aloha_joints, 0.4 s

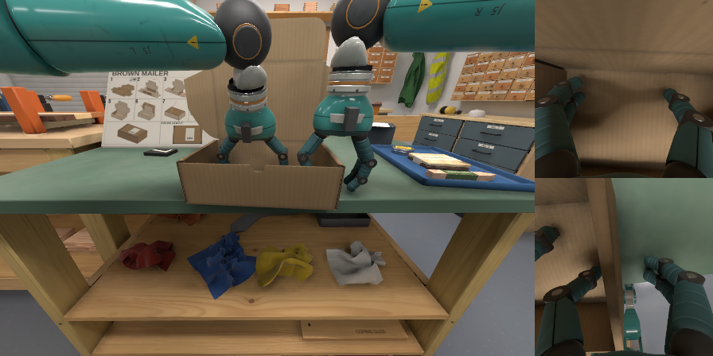R joints 86 49 -61 100 -103 93 -17, 502 -120 873, 7 0 -100, -9 -100 0, 57, tips 0 -38 146, 12 36 147, -12 35 147. L joints 89 36 -66 95 -126 86 -20, 567 30 871, 41 0 -91, -9 -100 -3, 113, tips 0 66 146, 12 -65 147, -12 -64 147. Torso joints 440. Base. Head 0 24. Camera 195 0 1012, 91 0 -40, 0 -100 0
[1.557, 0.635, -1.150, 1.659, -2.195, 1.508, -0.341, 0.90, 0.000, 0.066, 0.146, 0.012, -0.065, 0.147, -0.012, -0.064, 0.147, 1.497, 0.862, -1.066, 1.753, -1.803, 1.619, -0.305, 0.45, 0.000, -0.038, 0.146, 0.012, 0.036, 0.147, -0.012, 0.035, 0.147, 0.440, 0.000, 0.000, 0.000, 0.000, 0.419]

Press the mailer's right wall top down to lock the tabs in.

[1.540, 0.635, -1.159, 1.648, -2.202, 1.483, -0.351, 0.78, 0.000, 0.059, 0.148, 0.012, -0.064, 0.147, -0.012, -0.048, 0.150, 1.552, 0.857, -1.040, 1.745, -1.756, 1.669, -0.295, 0.44, 0.000, -0.037, 0.146, 0.012, 0.036, 0.146, -0.012, 0.036, 0.146, 0.439, 0.000, 0.000, 0.000, 0.000, 0.417]
